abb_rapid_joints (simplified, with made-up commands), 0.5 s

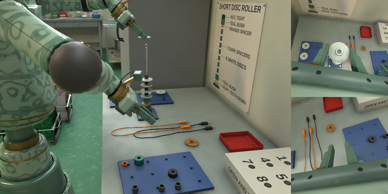R joints 69 58 -105 130 34 -93 -50, 440 -253 139, 71 -12 -69, -16 -99 0, 28. L joints 95 36 -86 122 76 -92 -80, 516 70 355, 69 -22 -69, -30 -95 1, 51. Torso joints 375. Base. Camera 211 -945 501, 27 89 -37, 96 -29 0
T_ROB_R: MoveAbsJ [69.1,57.7,-104.6,130.2,34.1,-92.9,-50.0], v10, fine, tool0;
T_ROB_R: g_MoveTo 27.8;
T_ROB_L: MoveAbsJ [95.5,35.9,-85.6,121.7,76.4,-91.8,-80.4], v10, fine, tool0;
T_ROB_L: g_MoveTo 50.6;
Set_torso [375.4];
Set_base [0.0,0.0,0.0];

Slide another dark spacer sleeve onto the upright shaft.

T_ROB_R: MoveAbsJ [66.7,72.3,-109.6,123.0,22.7,-78.3,-46.0], v300, fine, tool0;
T_ROB_L: MoveAbsJ [94.9,31.6,-86.3,119.4,75.3,-92.3,-79.1], v60, fine, tool0;
T_ROB_L: g_MoveTo 46.7;
Set_torso [374.0];
